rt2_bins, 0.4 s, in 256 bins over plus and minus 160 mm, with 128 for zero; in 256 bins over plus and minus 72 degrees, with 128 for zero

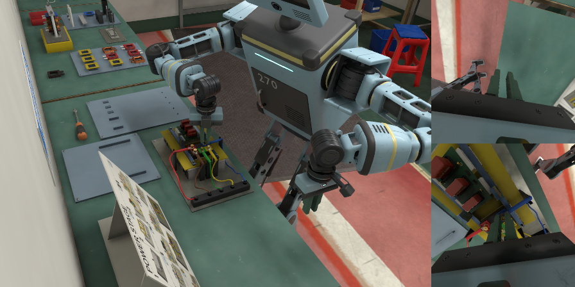R 388 -71 99, 1 0 -100, -79 61 0, 9. L 400 393 144, 1 0 -100, 96 -28 1, 15. Base. Camera 1088 751 911, -53 -59 -61, -76 65 3

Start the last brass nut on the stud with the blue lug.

0 128 128 128 128 129 37 255 128 128 128 128 128 128 220 128 128 128
